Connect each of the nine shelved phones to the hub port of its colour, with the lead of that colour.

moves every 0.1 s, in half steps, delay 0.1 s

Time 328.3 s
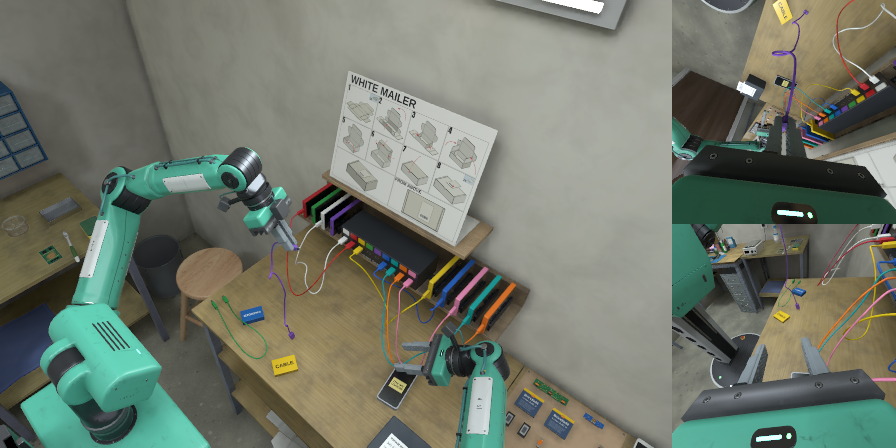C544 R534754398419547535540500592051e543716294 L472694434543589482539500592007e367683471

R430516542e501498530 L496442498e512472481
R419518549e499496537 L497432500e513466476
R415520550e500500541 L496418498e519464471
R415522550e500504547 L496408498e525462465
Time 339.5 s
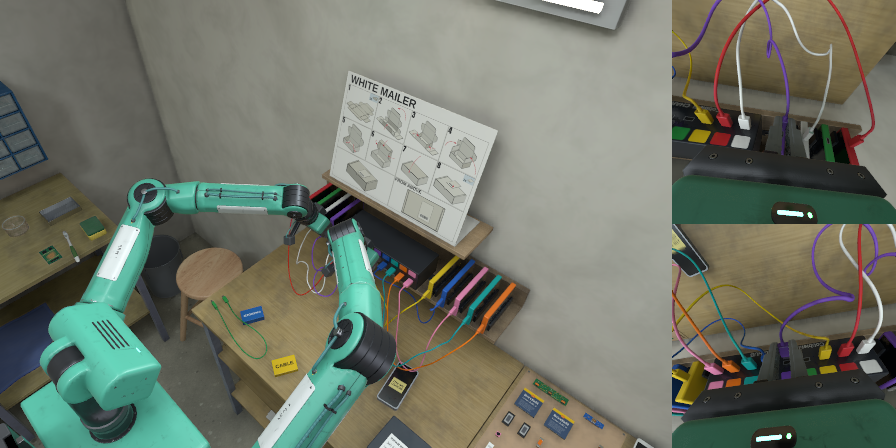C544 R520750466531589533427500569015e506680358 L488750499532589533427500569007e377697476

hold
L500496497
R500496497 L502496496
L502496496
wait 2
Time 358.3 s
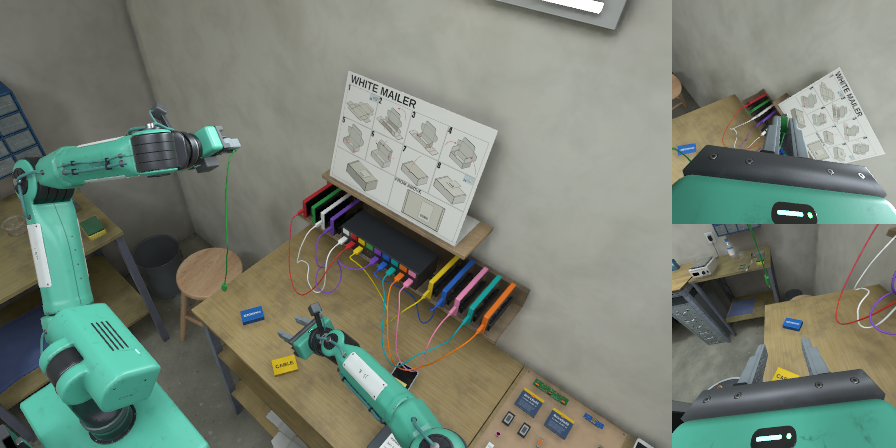C544 R464766428436547560568500573051e539708318 L442645463544546577581443488012e338657449

hold
hold
hold
hold
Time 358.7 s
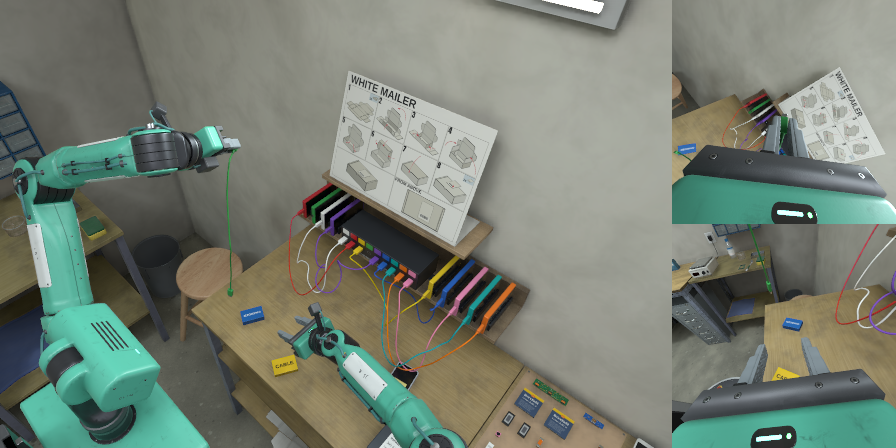C544 R464766428436547560568500573051e539708318 L442645463544546577581443488012e337657449

hold
hold
hold
hold
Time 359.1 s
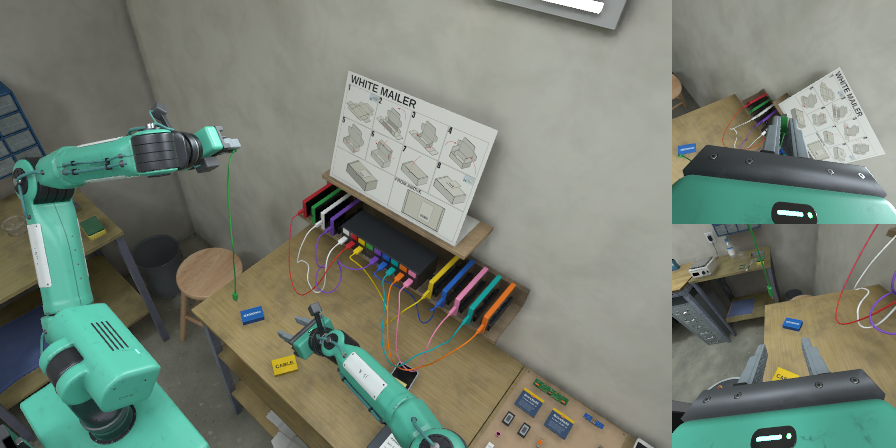C544 R464766428436547560568500573051e539708318 L442645463544546577581443488012e338657449

hold
hold
hold
hold
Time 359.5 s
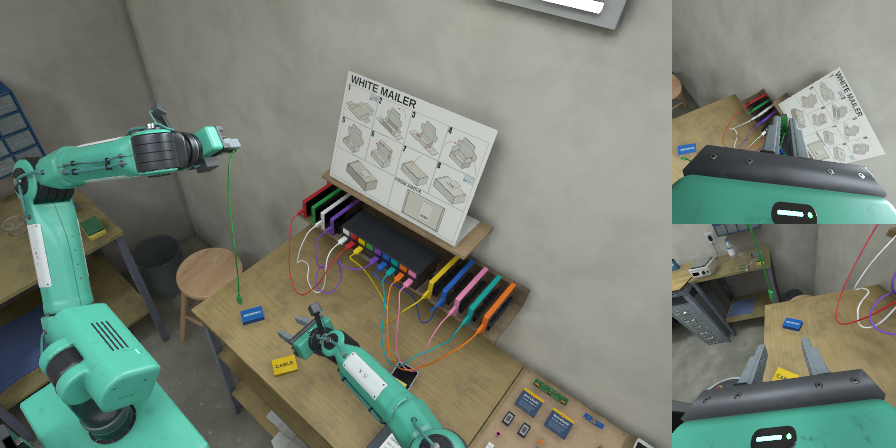C544 R464766428436547560568500573051e539708318 L442645463544546577581443488012e338657449

hold
hold
hold
hold
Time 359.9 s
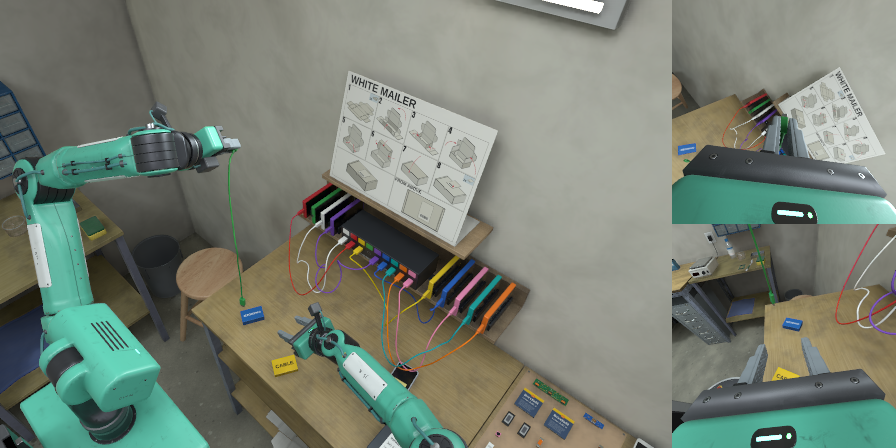C544 R464766428436547560568500573051e539708318 L442645463544546577581443488012e338657449

hold
hold
hold
hold
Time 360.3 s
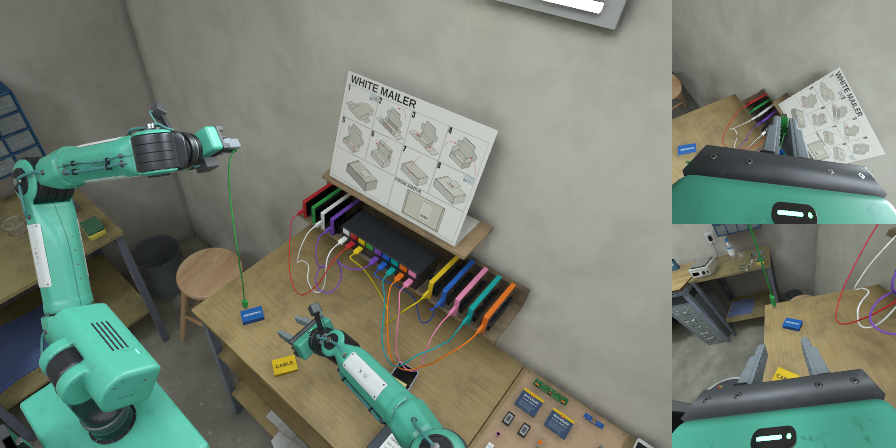C544 R464766428436547560568500573051e539708318 L442645463544546577581443488012e338657449

hold
hold
hold
hold
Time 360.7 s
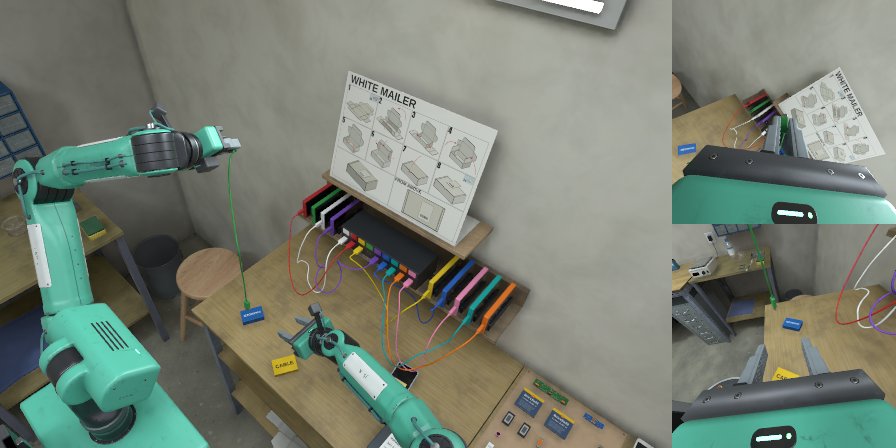C544 R464766428436547560568500573051e539708318 L442645463544546577581443488012e338657449

hold
hold
hold
hold
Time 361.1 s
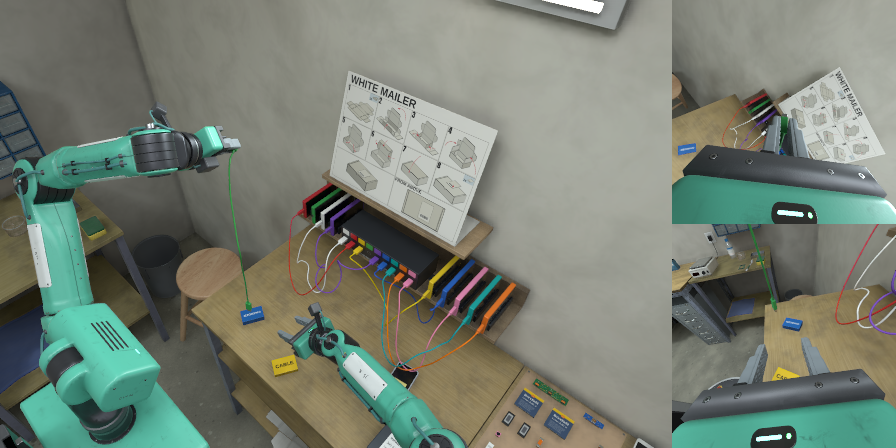C544 R464766428436547560568500573051e539708318 L442645463544546577581443488012e338657449

hold
hold
hold
hold
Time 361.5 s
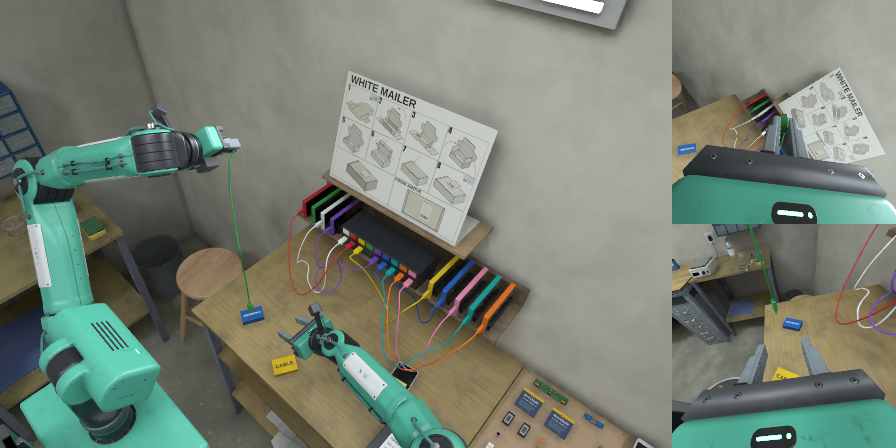C544 R464766428436547560568500573051e539708318 L442645463544546577581443488012e338657449

hold
hold
hold
hold
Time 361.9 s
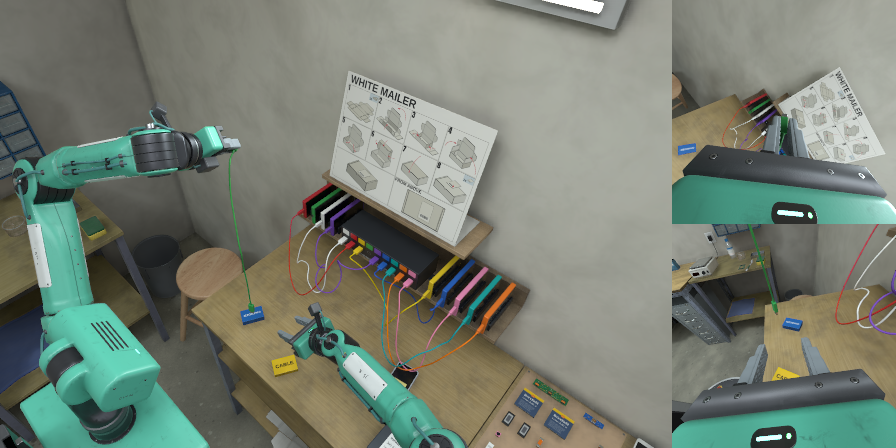C544 R464766428436547560568500573051e539708318 L442645463544546577581443488012e338657449

hold
hold
hold
hold
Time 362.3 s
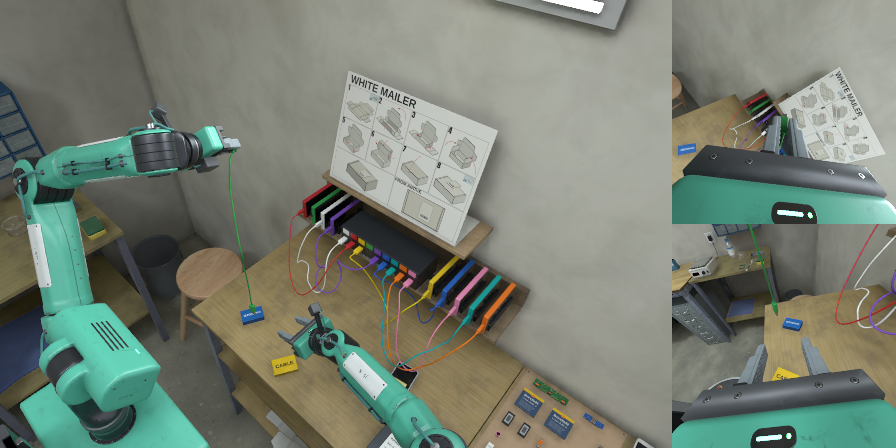C544 R464766428436547560568500573051e539708318 L442645463544546577581443488012e338657449

hold
hold
hold
hold
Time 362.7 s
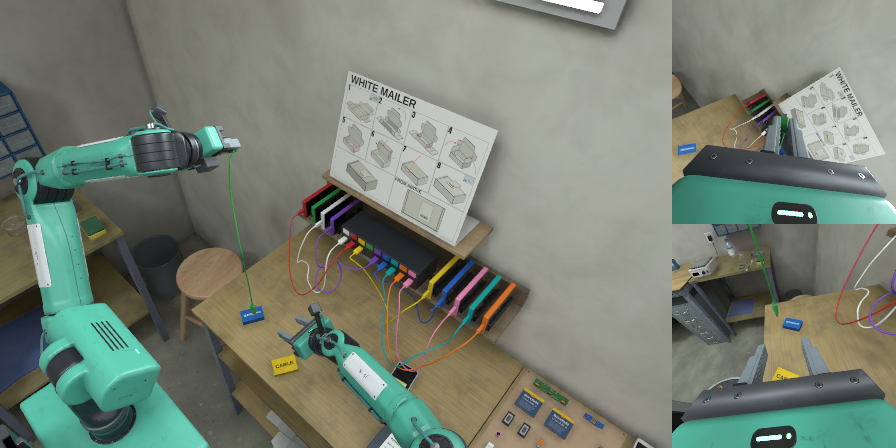C544 R464766428436547560568500573051e539708318 L442645463544546577581443488012e338657449

hold
hold
hold
hold
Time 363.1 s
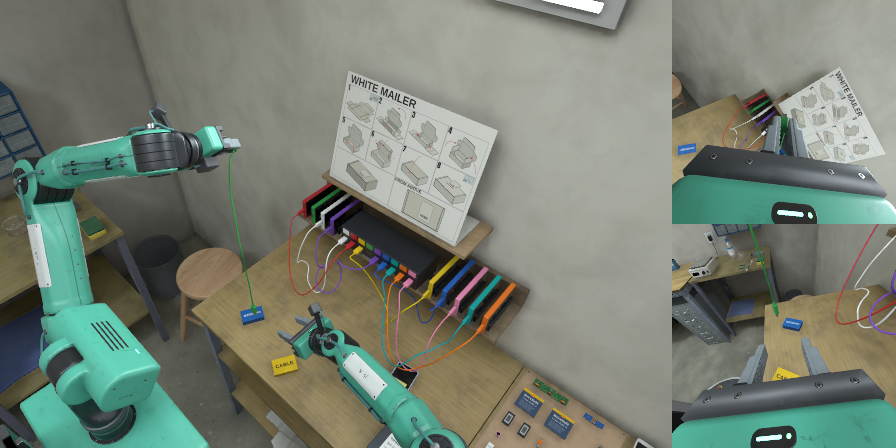C544 R464766428436547560568500573051e539708318 L442645463544546577581443488012e338657449

hold
hold
hold
hold
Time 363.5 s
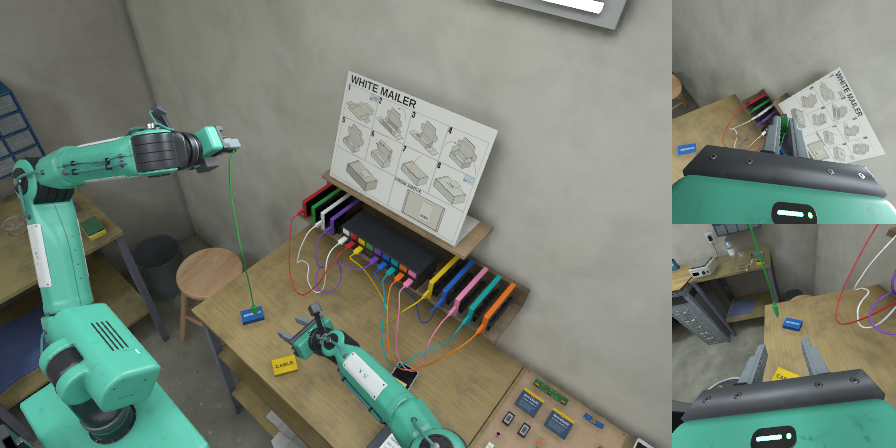C544 R464766428436547560568500573051e539708318 L442645463544546577581443488012e338657449

hold
hold
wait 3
R494500500500502500489 L496498498500494500500
R490500504 L493498498500488500500
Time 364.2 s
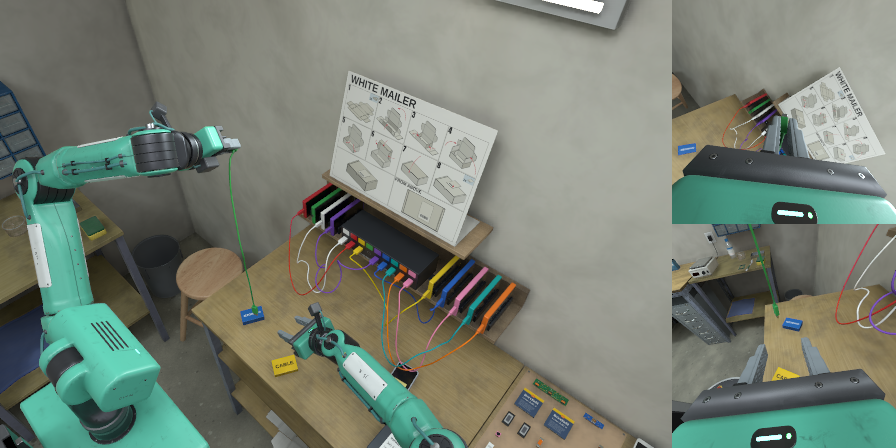C544 R464766428436547560568500573051e539708318 L442645463544546577581443488012e338657449

R483502508500504500500 L487498495500478500500
R476504512500506500500 L482498495500468500500
R473504515500508500500 L480498497500464500500
R471504516500508497500 L480498497500464500500e529474470
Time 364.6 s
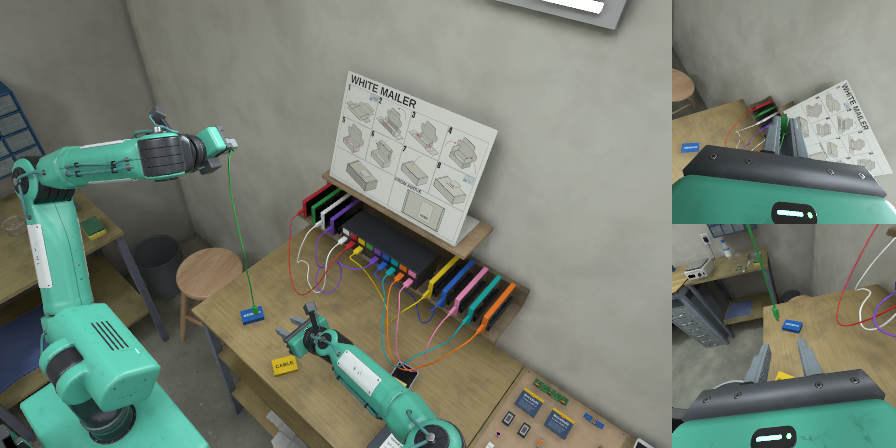C544 R461767430438547562571500571040e538706322 L440645463531547583582443502012e341654445

R471504516500508497500 L480498494500462500500e529474467
R471504516499508499500 L479498492500462500500e533476471
R473504515500508500500 L479498492500464500500e533482474
R471506516500506500500 L479498492500462500500e531478465
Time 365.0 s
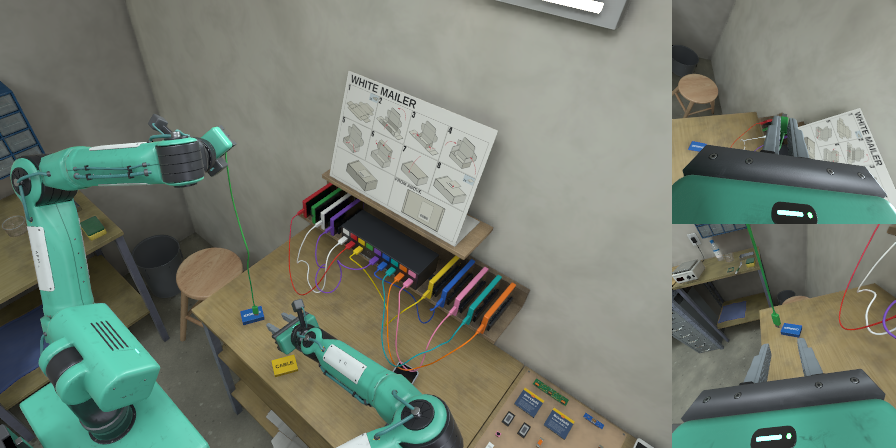C544 R455768434442548566575500566040e533699331 L436645462506547588578443525012e347648438

R471506516499506499500 L480500491500462500500e526468443
R473502515500508497500 L480498491500462500500e522462424
R471502513500508497500 L479498490500464500500e524464417
R471504516500508500500 L481498488500466500500e526470420
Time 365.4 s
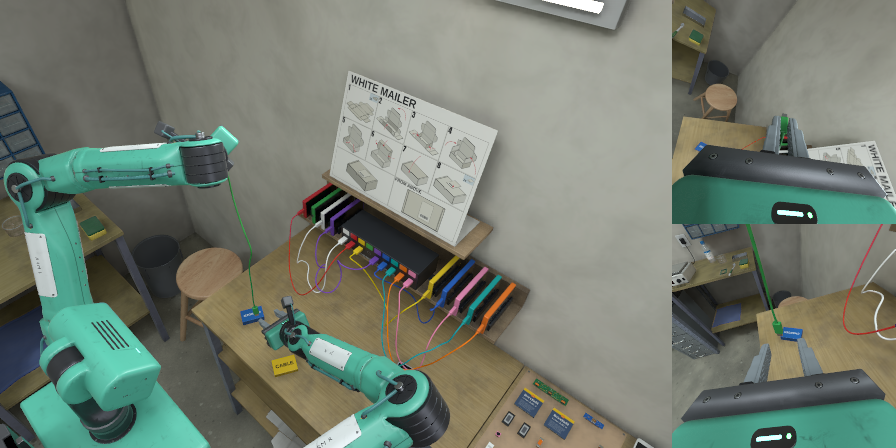C544 R449770438446549569578499562040e528695339 L432645461480547586568443546012e352641426

R471506519500508500500 L483498491500470500500e527478433
R473508520499506499500 L487498493500478500500e524488453
R471508527 L492498497501488499500e515494475
R474510530500502500500
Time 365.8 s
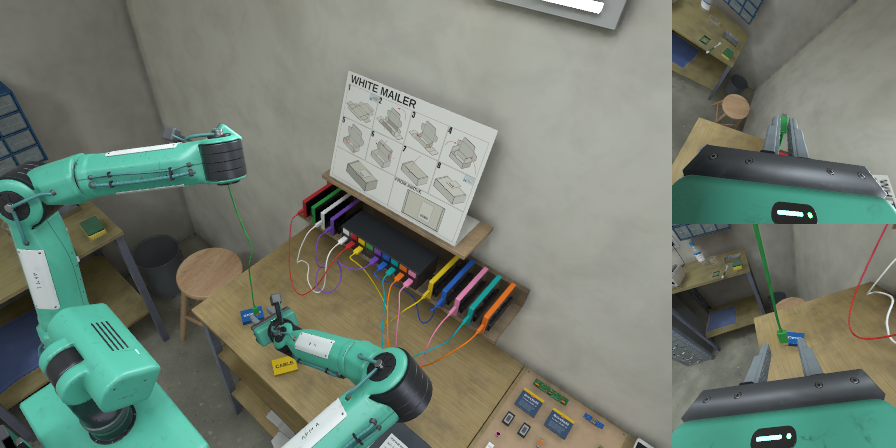C544 R442771443450550571582499558040e521691348 L428645459461546580556443560012e357636411

R479508525
R487504515
R494500505 L499498496
hold
